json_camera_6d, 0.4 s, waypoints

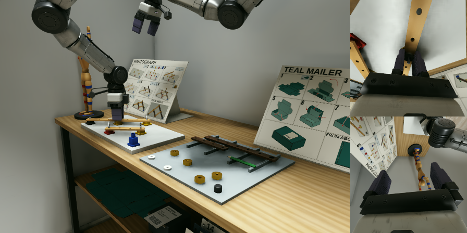R -128 -359 1139, -34 86 37, -50 16 -85, 94. L -238 0 1135, 0 97 25, 8 -25 96, 21. Camera 336, -1 -97 -25
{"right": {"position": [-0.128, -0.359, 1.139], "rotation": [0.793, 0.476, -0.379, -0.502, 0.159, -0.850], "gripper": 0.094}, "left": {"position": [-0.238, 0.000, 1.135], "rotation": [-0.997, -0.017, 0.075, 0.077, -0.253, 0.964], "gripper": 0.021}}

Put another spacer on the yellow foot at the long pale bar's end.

{"right": {"position": [-0.129, -0.359, 1.139], "rotation": [0.793, 0.476, -0.379, -0.502, 0.160, -0.850], "gripper": 0.094}, "left": {"position": [-0.238, -0.003, 1.134], "rotation": [-0.997, -0.017, 0.076, 0.078, -0.253, 0.964], "gripper": 0.036}}
